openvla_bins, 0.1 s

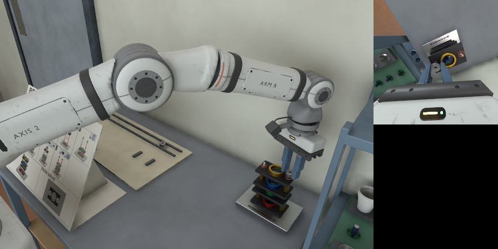R 267 118 721, -2 87 50, -48 -44 76, 24. Base. Camera 629, 0 -86 -51

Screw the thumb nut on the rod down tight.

128 128 128 128 128 128 90 128 128 128
